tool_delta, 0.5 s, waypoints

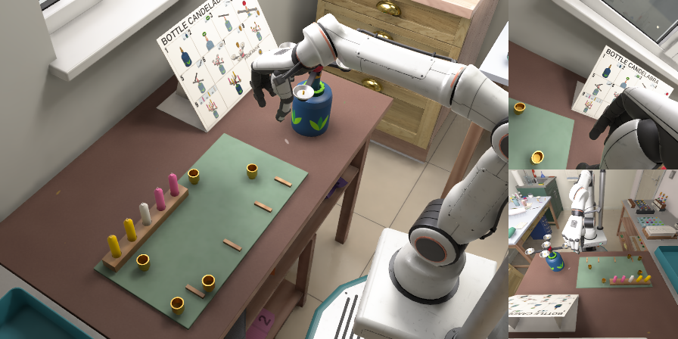R 49 928 1025, 0 100 -1, -64 1 76, 26, tips 22 34 177, 22 99 178, 9 61 106, -14 58 93, -30 56 84. Camera 1934, 1 75 66, 100 -1 0

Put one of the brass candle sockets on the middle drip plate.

R551504599499500489485t501508499i501492499m500501498r500500499l500500499
